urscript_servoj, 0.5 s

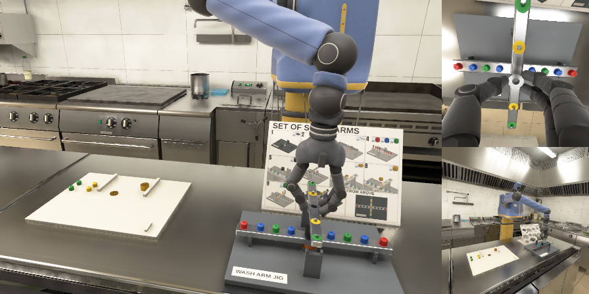R joints 95 21 -113 82 -69 7 64, 860 -85 155, 0 0 -100, 3 100 0, 23, tips 0 -24 176, 15 22 178, -15 21 178. Torso joints 899. Base. Camera 1563 -193 565, -92 -17 -36, -18 98 0
servoj([1.6531, 0.3591, -1.9752, 1.4335, -1.2118, 0.1221, 1.1107])
rq_move(216)
set_thumb([0.000, -0.024, 0.176])
set_index([0.015, 0.022, 0.178])
set_middle([-0.015, 0.021, 0.178])
set_torso([0.899])
set_base([0.000, 0.000, 0.0000])

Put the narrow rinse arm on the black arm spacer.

servoj([1.6155, 0.3521, -1.9829, 1.4092, -1.1879, 0.1006, 1.0889])
rq_move(240)
set_thumb([0.000, -0.015, 0.173])
set_index([0.015, 0.014, 0.175])
set_middle([-0.015, 0.014, 0.176])
set_base([0.000, 0.000, -0.0004])
